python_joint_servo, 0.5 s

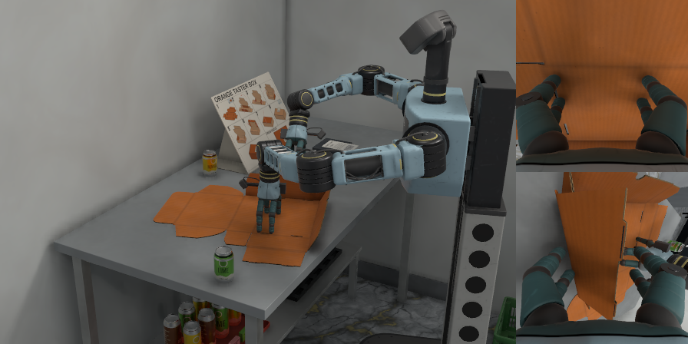R joints 92 58 -96 109 113 -61 -47, 453 -118 119, 0 55 -84, -1 84 55, 92, tips 18 -58 132, 19 50 130, -19 50 130, -19 -50 130. L joints 83 21 -96 82 -96 80 -27, 500 52 13, 1 0 -100, 1 -100 0, 108, tips 18 62 129, 19 -63 129, -19 -64 129, -19 62 129. Torso joints 615. Base. Camera 162 1829 922, 19 -90 -38, -98 -20 0
right.servo_j([1.612, 1.016, -1.679, 1.899, 1.980, -1.065, -0.823])
right.gripper.move(0.092)
right.move_thumb(0.018, -0.058, 0.132)
right.move_index(0.019, 0.050, 0.130)
right.move_middle(-0.019, 0.050, 0.130)
right.move_ring(-0.019, -0.050, 0.130)
left.servo_j([1.442, 0.359, -1.675, 1.431, -1.675, 1.398, -0.471])
left.gripper.move(0.108)
left.move_thumb(0.018, 0.062, 0.129)
left.move_index(0.019, -0.063, 0.129)
left.move_middle(-0.019, -0.064, 0.129)
left.move_ring(-0.019, 0.062, 0.129)
torso.move(0.615)
base.move(0.000, 0.000, 0.000)

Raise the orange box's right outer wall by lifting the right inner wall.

right.servo_j([1.488, 1.273, -1.597, 1.787, 2.281, -1.140, -1.276])
right.gripper.move(0.112)
right.move_thumb(0.019, -0.067, 0.131)
right.move_index(0.019, 0.065, 0.131)
right.move_middle(-0.019, 0.066, 0.131)
right.move_ring(-0.019, -0.067, 0.131)
left.servo_j([1.450, 0.366, -1.672, 1.444, -1.668, 1.409, -0.468])
left.gripper.move(0.076)
left.move_thumb(0.018, 0.033, 0.117)
left.move_index(0.019, -0.056, 0.131)
left.move_middle(-0.019, -0.062, 0.131)
left.move_ring(-0.019, 0.035, 0.119)
